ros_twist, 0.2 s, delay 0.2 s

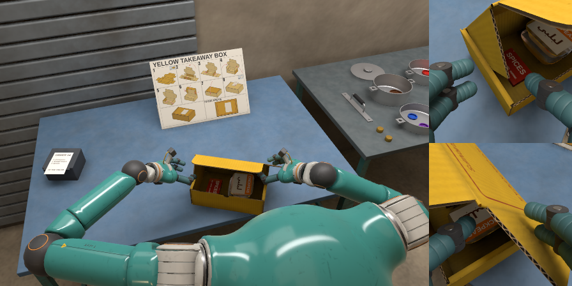R 443 -94 171, 74 40 -54, 55 -83 15, 50, tips 0 -32 145, 12 30 146, -12 40 145. L 501 168 162, 44 -65 -62, -85 -52 -5, 45, tips 0 32 145, 12 -32 147, -12 -30 146. Base. Camera -307 228 1029, 72 -14 -68, -22 -98 -3

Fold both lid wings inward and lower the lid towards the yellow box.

right_twist: {linear: {x: 0.000, y: 0.000, z: 0.000}, angular: {x: 0.00, y: 0.00, z: 0.00}}
right_gripper: {position: 0.049}
right_thumb: {thumb_x: 0.000, thumb_y: 0.000, thumb_z: 0.000}
right_index: {index_x: 0.000, index_y: 0.000, index_z: 0.000}
right_middle: {middle_x: 0.000, middle_y: -0.013, middle_z: 0.005}
left_twist: {linear: {x: 0.000, y: 0.000, z: 0.000}, angular: {x: 0.00, y: 0.00, z: 0.00}}
left_gripper: {position: 0.046}
left_thumb: {thumb_x: 0.000, thumb_y: 0.000, thumb_z: 0.000}
left_index: {index_x: 0.000, index_y: 0.000, index_z: 0.000}
left_middle: {middle_x: 0.000, middle_y: 0.000, middle_z: 0.000}
cmd_vel: {linear: {x: 0.000, y: 0.000}, angular: {z: 0.00}}
